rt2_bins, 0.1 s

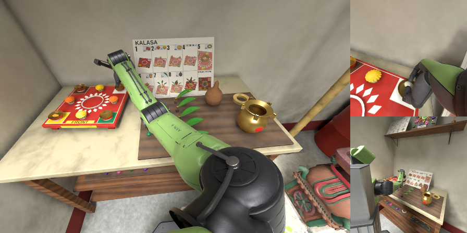R 753 -363 829, 25 21 -94, 65 -76 0, 5, tips 18 32 106, 19 60 108, 6 44 68, -10 41 60. Base. Head -50 45. Camera 102 -63 1233, 46 -54 -71, -77 -64 0

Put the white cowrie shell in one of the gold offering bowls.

0 129 128 125 128 128 128 249 128 128 128 128 128 128 128 128 128 128 128 128 128 128 128 128 128
